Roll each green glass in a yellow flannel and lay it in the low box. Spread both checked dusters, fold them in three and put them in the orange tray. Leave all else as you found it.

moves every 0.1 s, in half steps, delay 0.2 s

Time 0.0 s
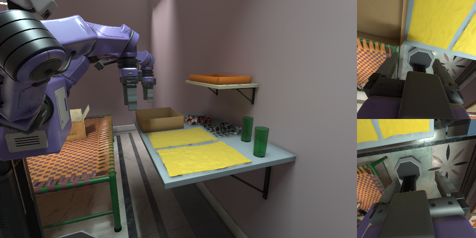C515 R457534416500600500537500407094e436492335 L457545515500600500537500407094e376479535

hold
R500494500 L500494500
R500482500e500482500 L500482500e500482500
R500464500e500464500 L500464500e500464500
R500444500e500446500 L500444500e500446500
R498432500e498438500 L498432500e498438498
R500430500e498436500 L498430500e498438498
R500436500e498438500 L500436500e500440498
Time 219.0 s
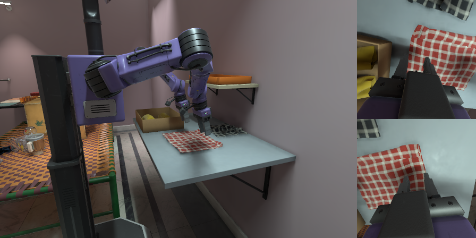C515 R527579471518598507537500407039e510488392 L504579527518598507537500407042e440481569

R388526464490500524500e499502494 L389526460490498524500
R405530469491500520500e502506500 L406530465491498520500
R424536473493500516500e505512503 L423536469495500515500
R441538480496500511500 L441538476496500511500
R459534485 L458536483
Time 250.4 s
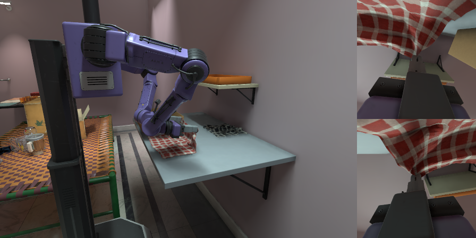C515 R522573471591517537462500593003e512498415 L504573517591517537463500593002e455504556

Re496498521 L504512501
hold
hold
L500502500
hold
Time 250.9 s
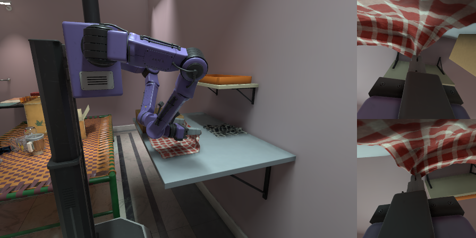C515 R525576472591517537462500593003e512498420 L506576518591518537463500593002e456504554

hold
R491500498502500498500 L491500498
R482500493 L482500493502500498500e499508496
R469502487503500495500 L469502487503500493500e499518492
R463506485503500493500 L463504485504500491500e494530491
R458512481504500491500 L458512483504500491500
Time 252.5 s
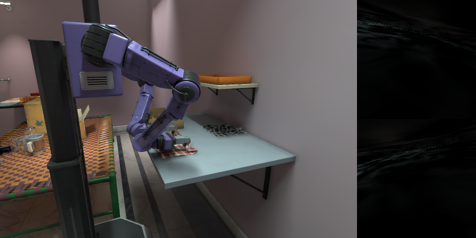C515 R511585466592509538462500593003e506517414 L492585513592509537463500593002e450521551

hold
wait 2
R506494501 L505494503
R513490504 L513488504
R524486510 L524484510
R531486515 L533486512
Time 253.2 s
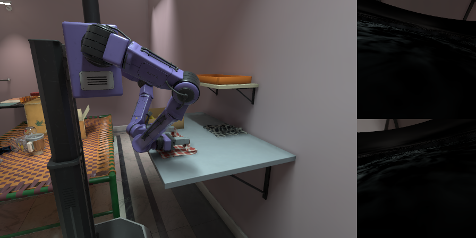C515 R511585466592509538462500593003e506516414 L492585513592509537463500593002e451520551

R540492517498500502500 L539492515498500502500
R542498517497500507500 L542500517497500507500
R533512514496500511500 L533512514496500511500
R522522508495500515500 L520522510495498515500
R505528503493500516500 L504528501493498516500
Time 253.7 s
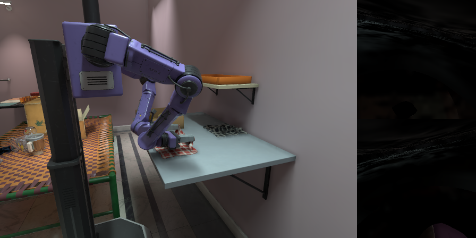C515 R518583469592511538462500593003e508509419 L499583515592511537463500593002e455513550

R495526497492500514500 L494526499495498515500
R487522494494500511500 L487522494494500511500
R484514493498500509500 L485514495496500509500
L489508494
hold
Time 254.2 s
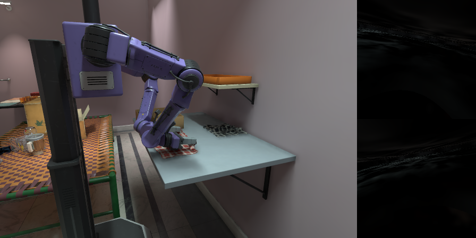C515 R519588469591521537462500593003e508507422 L500588516590521537462500593002e457511548

hold
hold
hold
R502488502 L502488502
R504474501e508486488 L505474503502500498500e499486514
R511456504500500498500 L511456506e500474522
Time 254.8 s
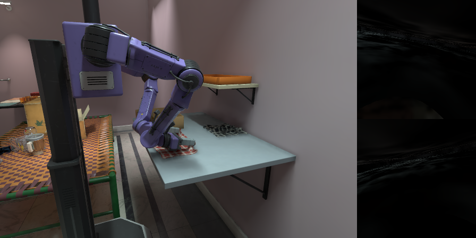C515 R518588469590522537462500592003e509507422 L499589515590523537462500593002e457511548

R517446505501500496500 L518446507501500496500
R527442511 L527442511
R535446514 L535446514
R542468517 L542466517
R546492518 L546492518
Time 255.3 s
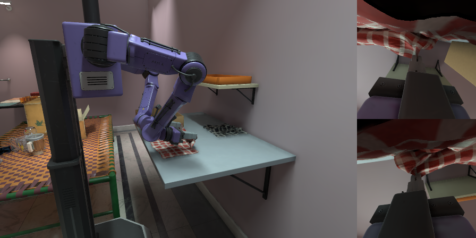C515 R521578470590521537462500592003e511499420 L503579517591521537462500593002e458504552

R542516517 L542516519
R537528515 L537530515
R529532513 L529532513
R520528509 L520528507
R502516500501502496500 L500516502503500495500
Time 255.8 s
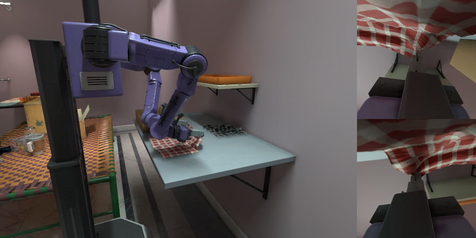C515 R530580473591520537462500592003e511496424 L511580520591521537462500593002e460501549

R482508493504502491500e494530499 L482508493504500491500
R465502486506500487500e492536499 L467502486506500487500e481544510
R458500483506500487500 L458500483506500487500
R452506482 L452504482
R452510480503500493500 L452510480503500493500
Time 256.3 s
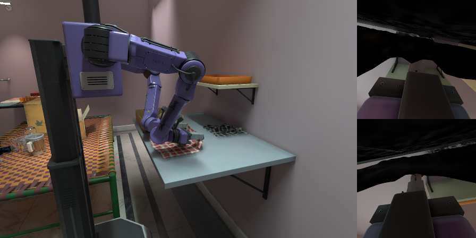C515 R527582472592514537462500593003e509502425 L508583519592515537462500593002e458507549

R452516480500500500500 L452516480500500500500
R456518480498500502500 L454520482498500502500
R458520483497500507500 L458520483497500507500
R465518486497500507500 L465518486497500507500
R474516491497500507500 L473516489497500507500
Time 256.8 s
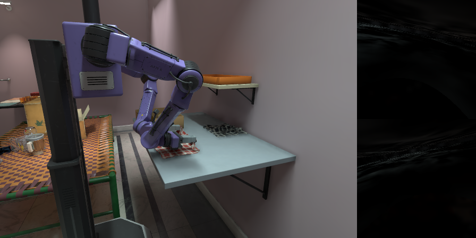C515 R517585468592514537462500593003e508509421 L498585515592514537462500593002e455514549

R482512493 L482512493
R489508496 L489506496
hold
hold
L500500500
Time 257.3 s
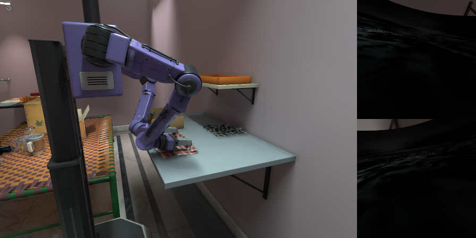C515 R513588467591517537462500593003e507511421 L495588514591517537463500593002e454516549

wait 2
R489500494 L489502496
R478500490 L478502490
R467502486 L465502486
R461502485 L461500485
R461502485 L461500485
R463500485500500500510 L465500486500500500511
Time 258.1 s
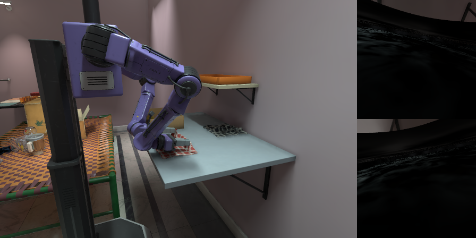C515 R510588465591517537462500593003e506514418 L491588512591517537463500593002e452519550

R473500487 L472500491
R481500487500500500504 L477500496
R485500486 L480500500
R483500485 L477500498
R476500482 L471500495
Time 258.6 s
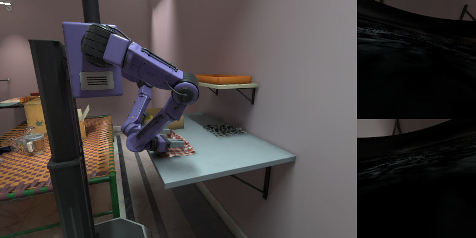C515 R504588463591517537463500593014e505518415 L485588510591518537463500593013e449523551

R470500481500500500508 L464500492500500500509
R461500477 L455500490
R456498473500500502510 L449500489500500502510
R452494472499500504500 L447496487497500505500
R454490472496500511509 L447490489494500511509
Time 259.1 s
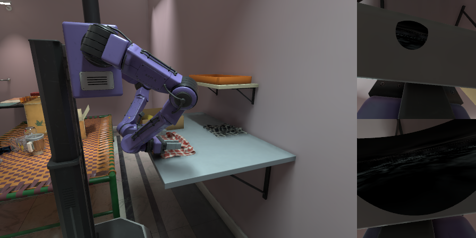C515 R499588459591517537463500593022e504522410 L479588509591518537462500593022e445526553

R456484472491500520500 L449484489491500520500
R461478475489500528500 L454478492489500527500
R468476480486500533500 L462476493488500533500e503470528
R475476486486500535500 L471476495486500535500e513462526
R484484491489500527500 L481482495491500526500
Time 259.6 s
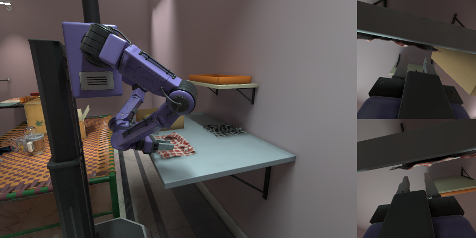C515 R489585453588530536462500593041e504521404 L468585507588530536463500593041e440527558

L491490498495500515500
hold
R500498498500500500500
hold
R500500500
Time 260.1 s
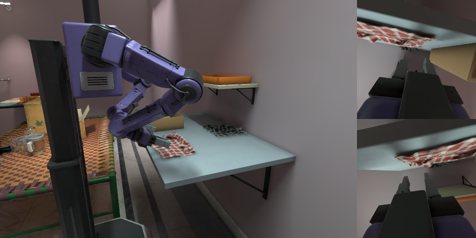C515 R486583451583544534462500593041e508515406 L464583506583544534463500593041e441523560

R498502500499500504500 L500502500498500502500
R498504498496500511500 L498504498496500509500
R495506497491500520500 L493506497491500520500
R493508495487500531500 L491508496487500531500
R491510494485500537500e523416547 L489510496485500539500
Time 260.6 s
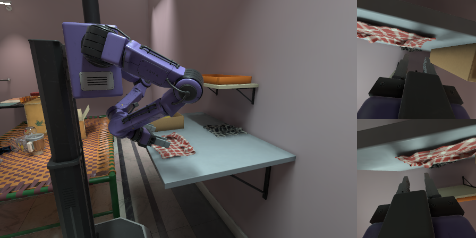C515 R486583451582546534462500593041e508514407 L464583506583545533463500593041e442522560

R490510492483500542500e522404541 L487510496484500544500
R490510492482500544500e516400532 L487512496482500544500
R490512492482500544500e515400517 L487510496482500544500
R491512494482500544500 L487512496482500544500
R489512494482500544500 L489510496482500544500e503430526
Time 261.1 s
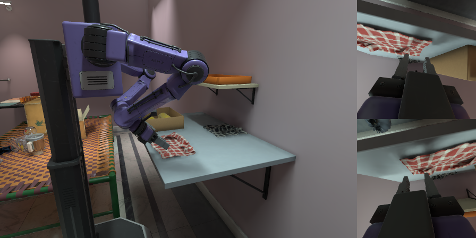C515 R485585450566570527462500593041e513494416 L462585505566570527463500593041e451506561

R491512494482500544500 L489512496482500546500e493438530
R491514494482500546500 L491512494482500544500e486448533
R491516496482500546500 L491514496482500544500
R491516496482500546500 L493516495482500544500
R491518496482500546500 L495518497482500544500
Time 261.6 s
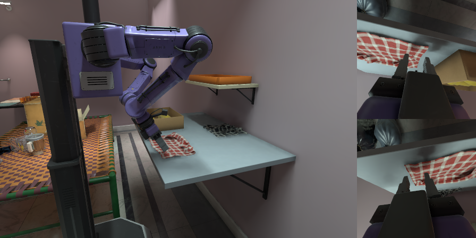C515 R483587448545588518462500593041e514481415 L460587505544588518463499593041e451496565

R493518497482500546500 L495520497482500544500e484476521
R495518497483500542500 L495518497483500540500
R498514498486500535500 L497514496486500533500
R496514499491502526500 L498514498489500527500
R496518499492502522500 L497516496490500522500
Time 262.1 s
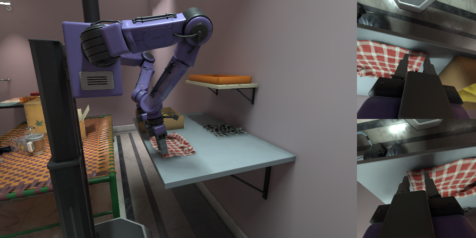C515 R482591447513599505462500593041e512468414 L459592504513599506463499593041e447489570

R496524499495500515500 L498522498493500516500
R498528500 L498528498
R498526500499500504500 L498526500
R498520500 L498520500
R500512500 L498512500
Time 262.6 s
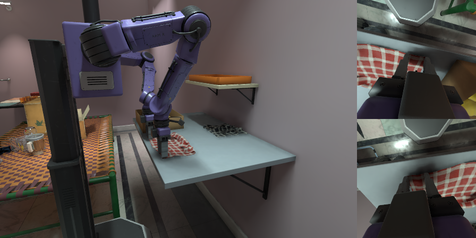C515 R481596448500600500462500593041e512469417 L458596504500600500463500593041e447491570

hold
R500502500500500500493 L500502498500500500493
R499502504 L501502496
R497502507500500500490 L503502493500500502490
R496502509500500500490 L504502491500500500490
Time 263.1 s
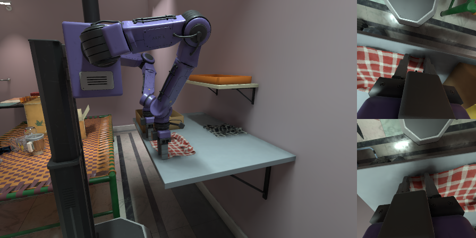C515 R481598448500600500463500593035e512470417 L458598504500600500463500593034e448491569

R496502509500500500493 L504502491500500500494
R496502509 L504502491e501512496
R496502509500500500493 L504502491500500500492e503508495
R496502511 L504502491e503508495
R498502511500500500495 L504502491500500500496
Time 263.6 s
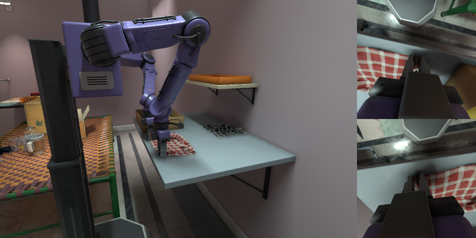C515 R480598449500600501463499593013e512471419 L459597502500600500463500593012e449492568

R498502511 L504502491
R498502509500500500495 L502502491500500502495
L503502493
R499502504
L502502498
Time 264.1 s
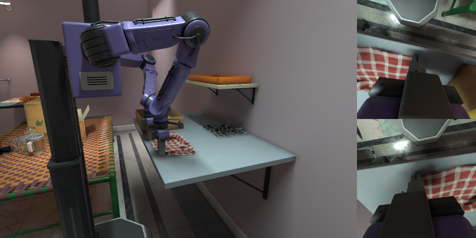C515 R479598451500600501463499593003e511471421 L460598500500600500463500593002e450493567

hold
R500502502
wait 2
R500492502498500502500e500492498 L500492500498500502500
R500480502497500507500 L500480500497500505500
R500458502494500511500 L502460502496500511500
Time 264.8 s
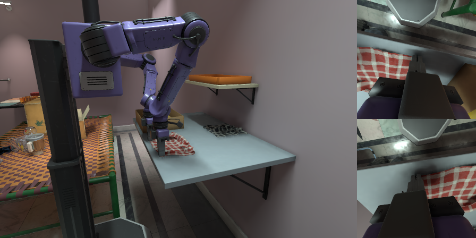C515 R479598452500600500463500593003e511471421 L460597499499600500463500593002e450493566

R502442502493500516500 L505442505495500515500e489460516
R507424505490500522500e480424481 L509424506492500522500e484452521
R511414506489500527500e490440445 L512414508489500528500e478450524
R518404511488500533500 L520402509488500533500e478448522
R525396512486500535500 L528396509486500535500e479454518
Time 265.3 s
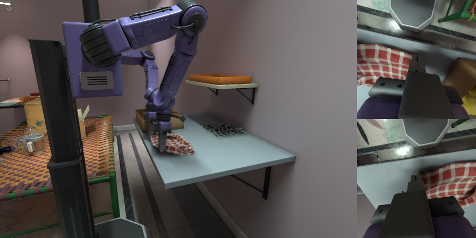C515 R480588452491599496463500593003e509462421 L461588500490599496463500593002e449487569

R531390513487500539500 L534390510486500535500
R533386514487498539500 L537388512486500535500
R533386514487498537500 L535388514486500535500
R535388516486498535500 L535388516486500535500
R537388515486500533500 L537388515486500535500e501470494
